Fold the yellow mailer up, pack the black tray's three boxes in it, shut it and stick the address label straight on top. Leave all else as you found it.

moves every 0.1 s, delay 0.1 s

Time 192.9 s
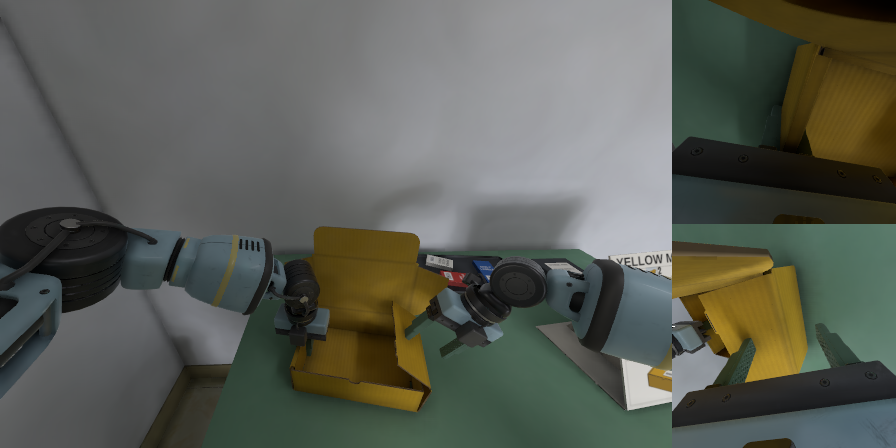C528 R542611321450586508585550487080e623553263 L481631331500600501599500485009e420541302

R491506503500500503479e497502503
R492504503e496500504
R492506503500500498500e493498508
R492510502498500489500
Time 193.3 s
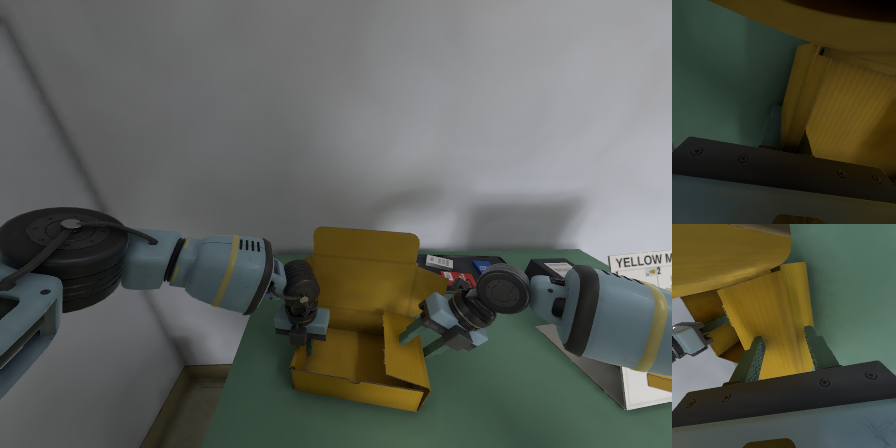C528 R537614321448585508584553487053e621554265 L481632331500600501599500485009e420541302

R494513502497500479500
R497515502496500472500
R500516502495500470494
R503518501496500475500e462488524
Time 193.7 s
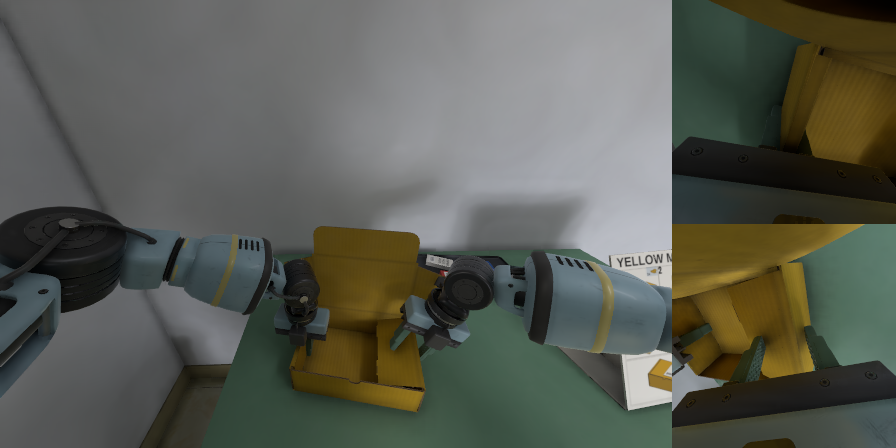C528 R535619321477597504596523486052e606547277 L481631331500600501599500485009e420541302

R504520501498500483494e472496516
R506523500498500491500e484503509
R507522499499500496486e495507503
R508512500500500498500
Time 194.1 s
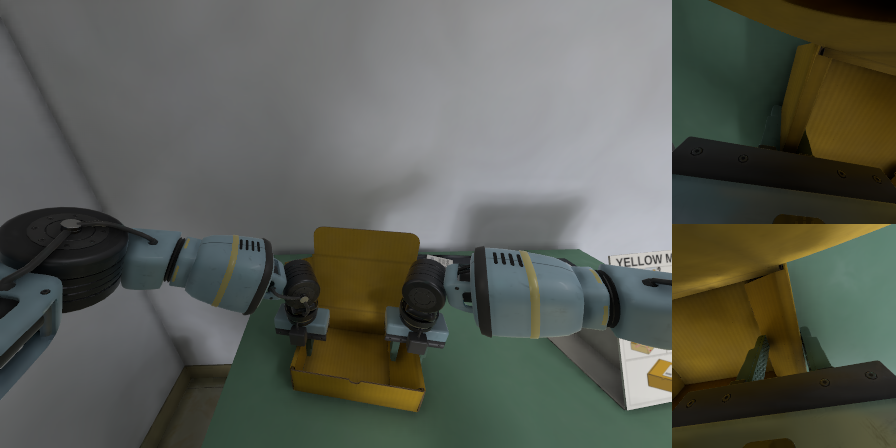C528 R537627321499600500599501485036e599547281 L481631331500600501599500485009e420541302

R507505500500500500490
R508504500499500500490
R508505499499500499490
R507505499499500498490
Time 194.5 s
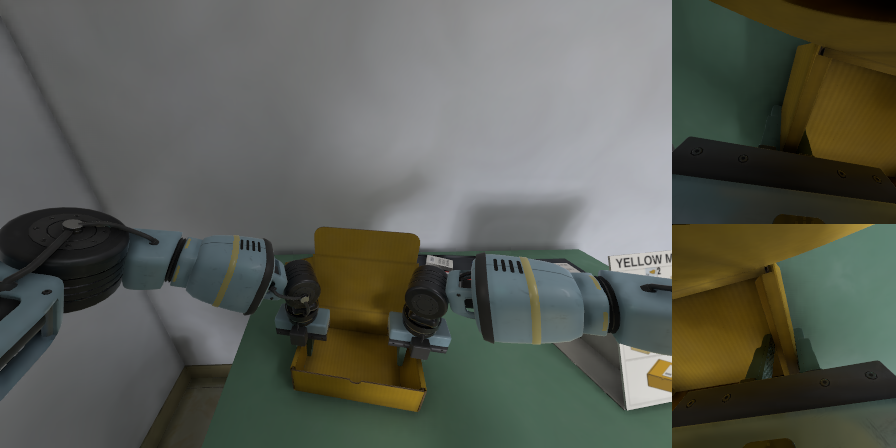C528 R539628321498600501599503485025e601548280 L482632331500600501599500485009e420541302

R507505499499500497490
R507505499499500497490
R506505500499500497490
R505506500499500497490
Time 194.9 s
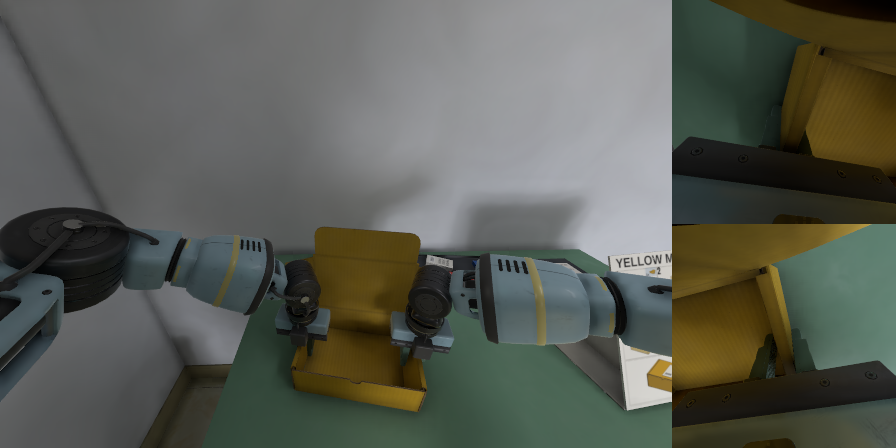C528 R539628321497600501599503485019e601548280 L482632331500600501599500485009e420541302

R505506500499500497491
R504506500499500498492
R503506500499500498493
R501505500500500499495
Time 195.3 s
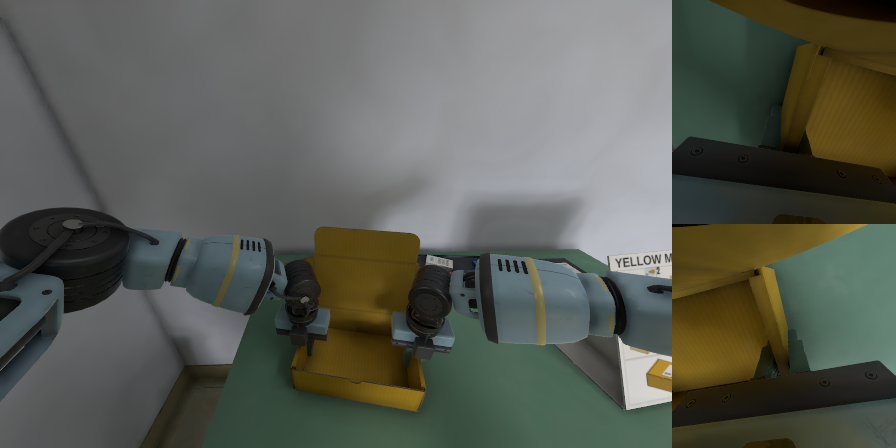C528 R540628321499600500599501485010e601548280 L481632331500600501599500485009e420541302

R501505500500500500495
R501505500501500506495
R501505500502500512500
R502506499503500518500
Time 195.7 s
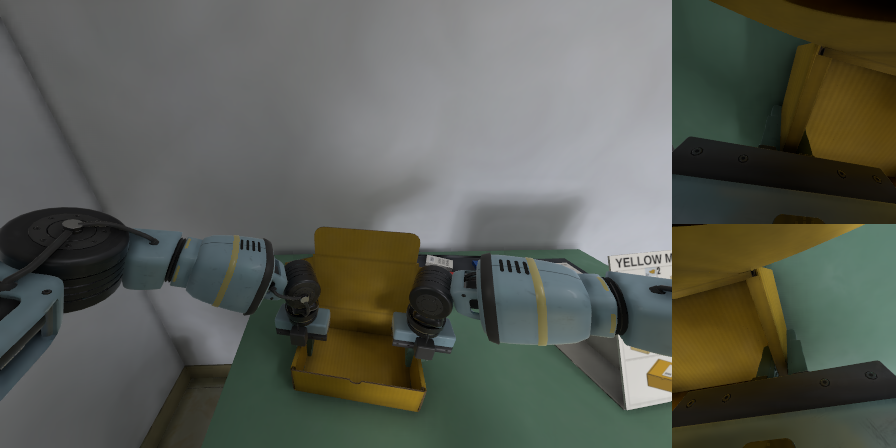C528 R540628321497600501599503485010e604548279 L482632331500600501599500485009e420541302

R502506499503500519495
R503505499501500508493
R503505500499500496491
R503505500498500490492
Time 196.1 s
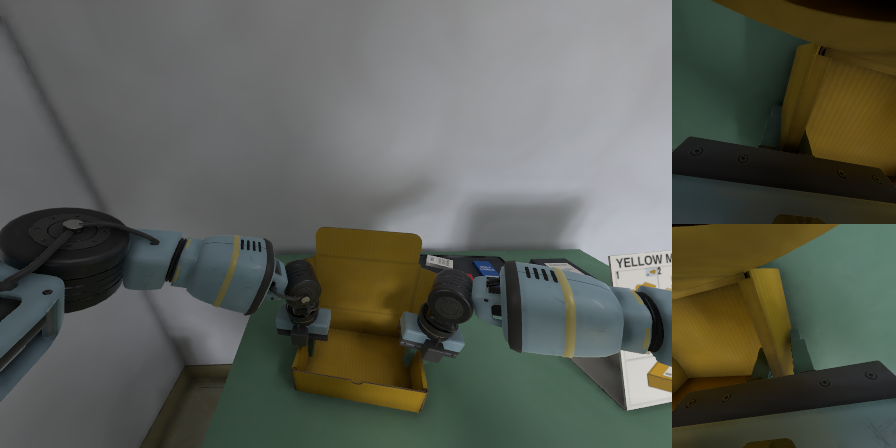C528 R540628321488599503598513485016e605550277 L482632331501600501599499485009e420541302

R502504500498500490493e483493510 L498507500
R500504500498500491494
R500503501498500493495
R499503501499500499495
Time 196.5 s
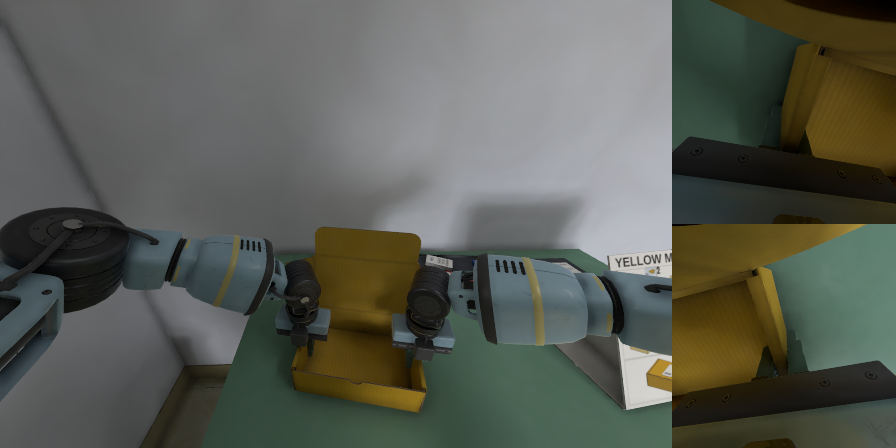C528 R541629321503600500599497485010e599547281 L482632331500600501599500485009e420541302

R499503500500500503500
R499503500500500502500
hold
R499503500
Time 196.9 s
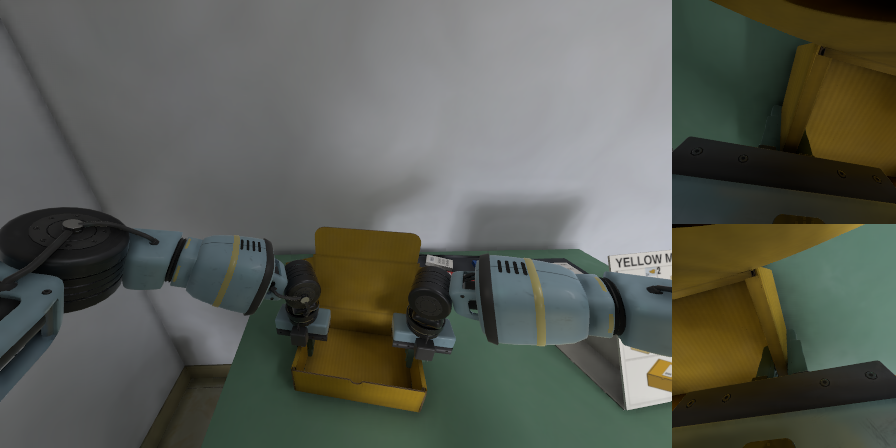C528 R541629321500600500599500485009e601548280 L482632331500600501599500485009e420541302

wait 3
R499507500500500500504
R500510500
R500514500
R500517500
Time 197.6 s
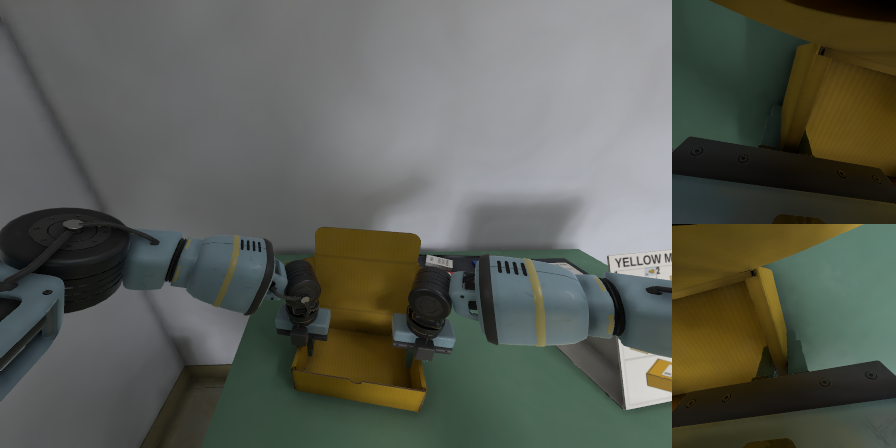C528 R541629321500600501599500485009e601548280 L482632331500600501599500485009e420541302

R501519500499500500500
R501519500
hold
hold
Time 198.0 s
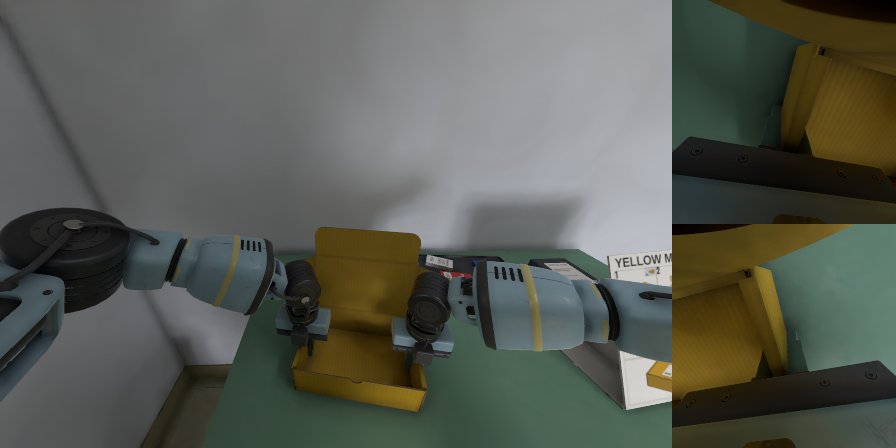C528 R541632322500600501599500485009e600550281 L482632331500600501599500485009e420541302

R501506500500500500490 L500504500
R501501503 L500501502500499500500
R501500518500495500500 L499500507500495500500
R501500534500490500500e483502509 L498500514500490500500
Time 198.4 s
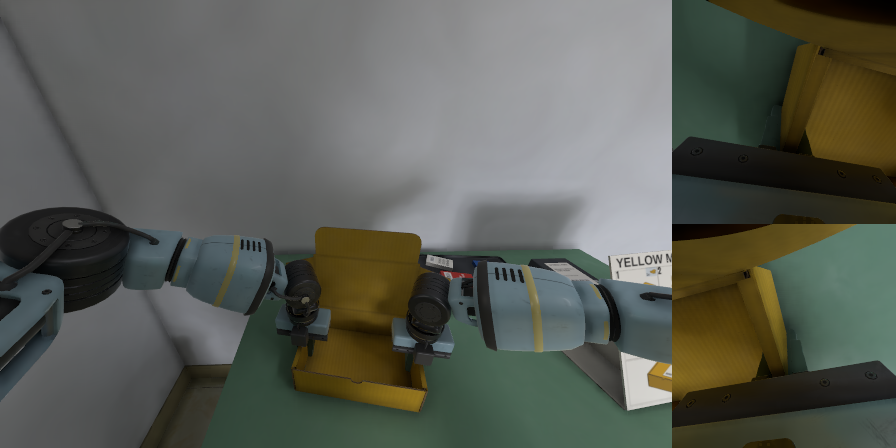C528 R541632322500600501599501486009e600551280 L482631331501600501599500486009e420541302

R500500541500489499500 L497500517500488500500
R500500539501489499510 L497501516500489501510
R500500524500493499503 L498501510500493501503
R501500508500498500515 L500501503500497500513
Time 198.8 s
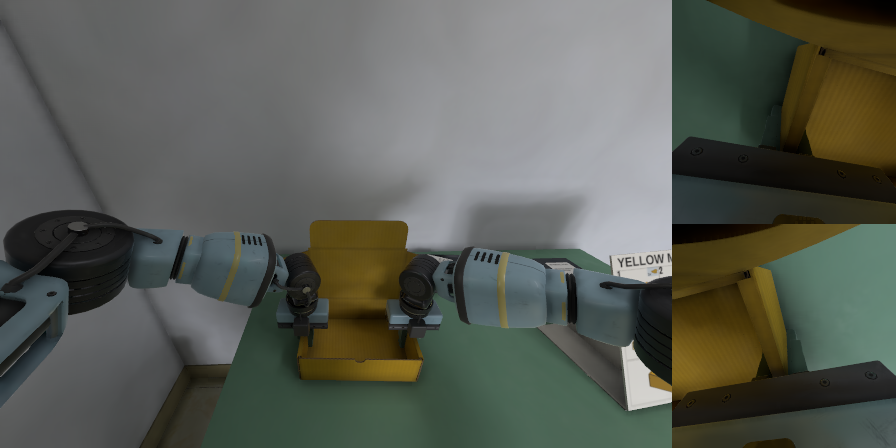C528 R541632338500600501600500502015e591553284 L481631338500600500600500502016e421542302

hold
hold
hold
R500498501 L500498500
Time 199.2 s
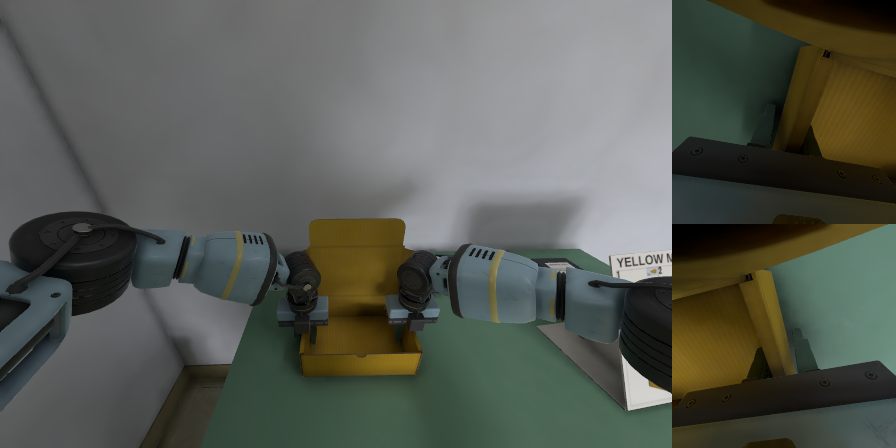C528 R541632339499600501600501503024e591553284 L481631338500600501600500504024e421543302

R500484501 L500484500e501488499
R499469500 L500469500
R499461499 L501461499
R500462499499500499503e502478497 L500462499
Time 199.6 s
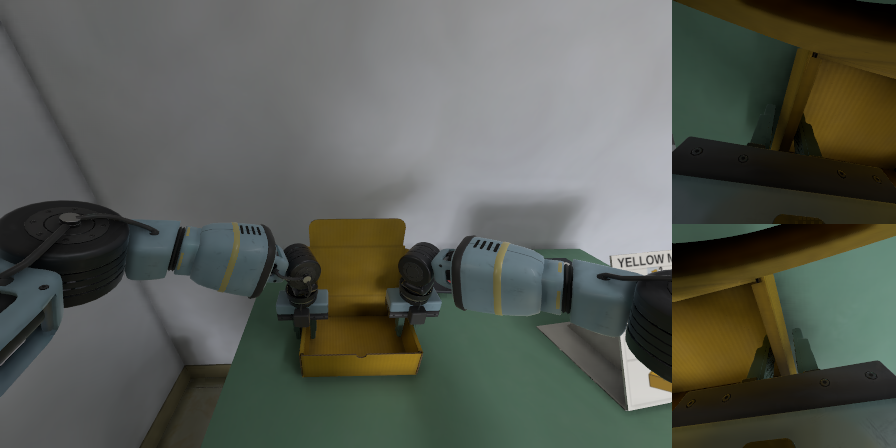C528 R541623339499600501600501503024e592547284 L481622338500600501600500503024e420536301

R500461501e500476497 L500461500499500501500
R501464498499501500503 L499463499499498500510
R513477482500507500500 L491468490498490497500
R526490466500514500503 L481474481497481494519
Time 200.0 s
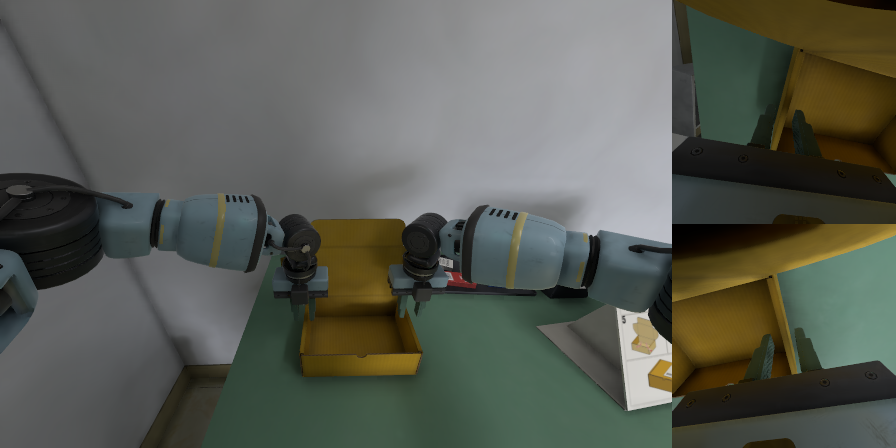C528 R542607338500600500600500501029e596539281 L481606337501600500600499506031e415528297

R532497458500518500500 L476476477497477492500
R531497457500519501503e541492470 L476476477498477492508e459486478
R531498458499519501500e539493468 L476476477497477492500e460486475
R532498458499519500503e537496466 L476476478497477492509
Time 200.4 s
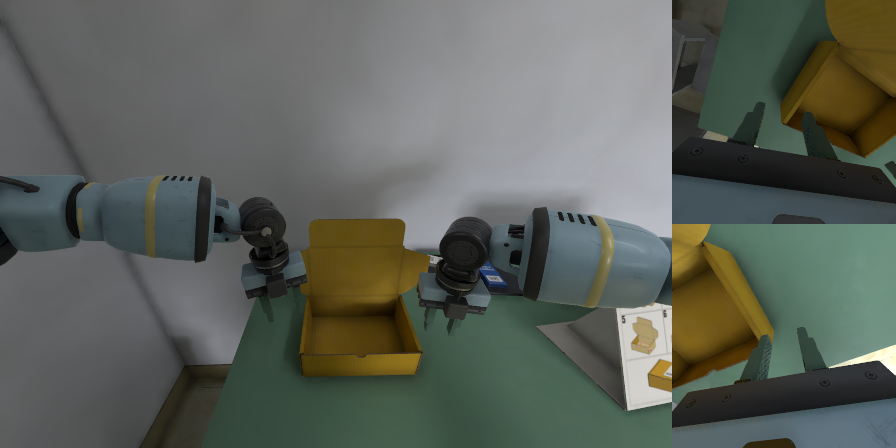C528 R555605320500600501597500475035e615535268 L470595327513599499591489539051e397521288

R532498458499519500500e535499464 L476477478497478493500
R532498457499519500504e534501460 L477479479497479493500e464502473
R532497457500518500500e532503457 L486486487498487495500e476504482
R532498457499518500503e530506454 L495496496e493503495
